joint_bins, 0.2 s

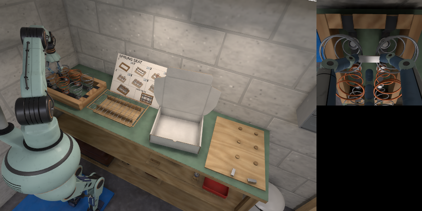R joints -43 51 61 -6 62 77, 456 445 918, 0 0 -100, 86 -51 0, 39, tips 0 -32 147, 27 16 147, -17 10 143. Torso joints 277. Base. Camera -354 -679 1715, 69 26 -67, 41 -91 7

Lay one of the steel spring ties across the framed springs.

128 130 127 128 126 128 44 128 128 128 128 128 128 128 128 128 128 128 128 128
